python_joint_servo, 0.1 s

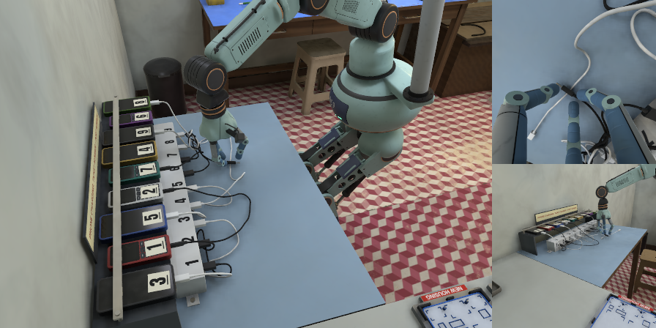R joints -28 51 55 0 73 32, 523 315 27, -14 1 -99, 99 -7 -14, 25, tips 0 -34 146, 12 7 147, -12 7 147. Torso joints 203. Base. Camera 655 1061 672, -18 -73 -66, -97 25 0
arm.servo_j([-0.494, 0.883, 0.953, -0.007, 1.266, 0.562])
arm.gripper.move(0.025)
arm.move_thumb(0.000, -0.034, 0.146)
arm.move_index(0.012, 0.007, 0.147)
arm.move_middle(-0.012, 0.007, 0.147)
torso.move(0.203)
base.move(0.000, 0.000, 0.000)

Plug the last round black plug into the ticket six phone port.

arm.servo_j([-0.493, 0.914, 0.909, -0.001, 1.302, 0.527])
arm.move_index(0.013, 0.008, 0.147)
